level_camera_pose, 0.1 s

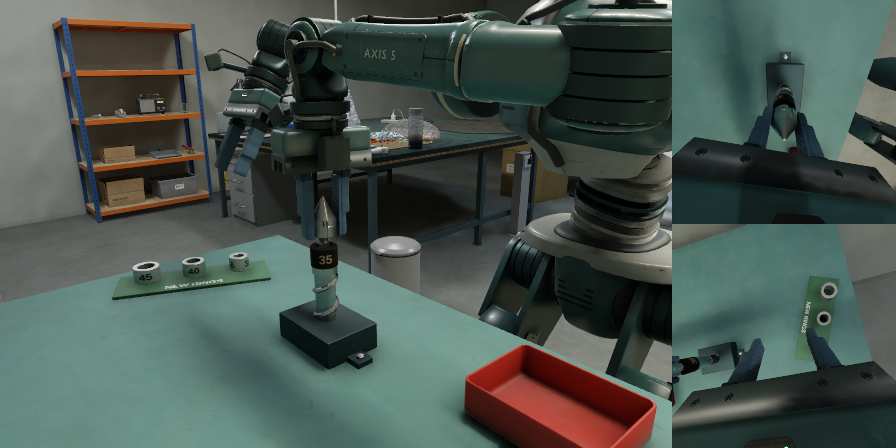R -168 122 755, -39 87 -30, -60 0 80, 59. L -20 173 572, -1 100 -1, 90 1 44, 31. Base. Camera 333, -1 28 96, 100 3 0
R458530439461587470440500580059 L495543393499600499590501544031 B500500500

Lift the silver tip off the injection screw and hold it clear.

L495541393499600499590501544001
